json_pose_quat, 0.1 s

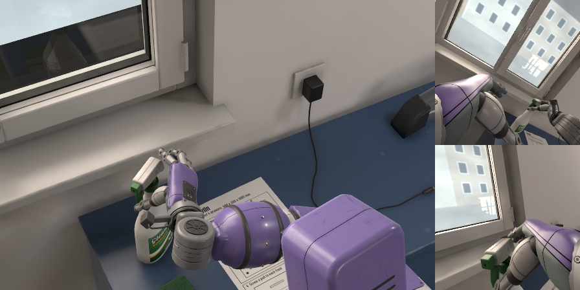R 671 73 236, 75 27 -61, 57 -73 38, 96, tips 15 -13 123, 21 106 124, 4 106 125, -13 107 122. L 405 315 297, 39 -85 -36, -92 -37 -13, 96, tips 15 12 123, 21 -106 124, 4 -106 125, -13 -107 122. Camera -171 385 1332, 59 -32 -74, -46 -89 2
{"right": {"position": [0.671, 0.073, 0.236], "rotation": [0.032, 0.817, 0.367, 0.443], "gripper": 0.096, "thumb": [0.015, -0.013, 0.123], "index": [0.021, 0.106, 0.124], "middle": [0.004, 0.106, 0.125], "ring": [-0.013, 0.107, 0.122]}, "left": {"position": [0.405, 0.315, 0.297], "rotation": [0.272, 0.662, -0.491, 0.497], "gripper": 0.096, "thumb": [0.015, 0.012, 0.123], "index": [0.021, -0.106, 0.124], "middle": [0.004, -0.106, 0.125], "ring": [-0.013, -0.107, 0.122]}}

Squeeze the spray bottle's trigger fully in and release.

{"right": {"position": [0.653, 0.066, 0.252], "middle": [0.004, 0.107, 0.125]}}
